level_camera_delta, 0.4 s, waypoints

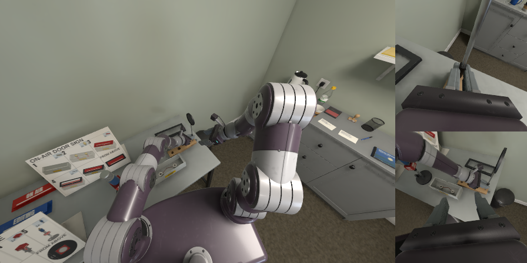R 35 568 400, -66 70 28, 39 0 92, 62. L -43 841 603, 56 54 63, 76 -5 -64, 13. Base. Camera 920, 0 79 61, 100 0 0

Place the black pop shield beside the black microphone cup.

R500500499 L501452499500500500487 B500500500
